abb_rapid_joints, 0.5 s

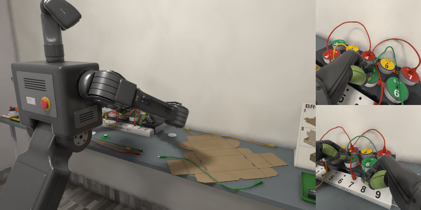R joints 60 29 -84 81 31 -19 89, 586 17 867, 8 70 -71, 99 6 16, 0, tips 22 37 124, 18 52 126, 7 45 63, -10 43 56, -22 42 51. L joints 42 28 -54 90 1 -59 116, 641 126 893, 54 -48 -69, -72 -69 -7, 0, tips 17 -38 124, 16 -58 125, 6 -45 62, -10 -43 56, -22 -41 51. Torso joints 429. Base. Camera -524 -746 1339, 83 49 -26, 51 -86 0
T_ROB_R: MoveAbsJ [59.6,28.8,-84.1,81.1,31.3,-18.7,88.6], vmax, fine, tool0;
T_ROB_R: g_MoveTo 0.0;
T_ROB_R: Set_thumb [21.7,37.1,124.5];
T_ROB_R: Set_index [17.7,51.9,125.9];
T_ROB_R: Set_middle [6.5,45.4,62.5];
T_ROB_R: Set_ring [-10.5,42.7,55.7];
T_ROB_R: Set_little [-22.0,41.9,51.1];
T_ROB_L: MoveAbsJ [42.1,28.1,-53.8,89.9,0.7,-59.1,115.7], vmax, fine, tool0;
T_ROB_L: g_MoveTo 0.0;
T_ROB_L: Set_thumb [16.9,-37.7,123.8];
T_ROB_L: Set_index [15.8,-58.2,125.1];
T_ROB_L: Set_middle [6.1,-45.0,62.2];
T_ROB_L: Set_ring [-9.8,-42.5,56.4];
T_ROB_L: Set_little [-21.8,-41.4,51.3];
Set_torso [428.9];
Set_base [0.0,0.0,0.0];

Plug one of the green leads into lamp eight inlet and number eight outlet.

T_ROB_R: MoveAbsJ [60.4,27.9,-82.8,84.2,32.4,-30.4,95.5], vmax, fine, tool0;
T_ROB_R: Set_thumb [17.7,59.0,115.8];
T_ROB_R: Set_index [20.5,29.4,115.6];
T_ROB_R: Set_middle [6.6,45.5,62.6];
T_ROB_R: Set_ring [-10.7,43.0,55.3];
T_ROB_R: Set_little [-21.6,41.8,51.2];
T_ROB_L: MoveAbsJ [42.0,28.2,-53.8,90.4,0.9,-59.5,115.7], vmax, fine, tool0;
T_ROB_L: Set_thumb [20.4,-62.7,112.8];
T_ROB_L: Set_index [20.8,-32.6,113.5];
T_ROB_L: Set_middle [6.0,-45.1,62.2];
T_ROB_L: Set_ring [-10.1,-42.1,56.7];
T_ROB_L: Set_little [-21.3,-41.1,51.8];
Set_base [0.1,0.0,0.0];
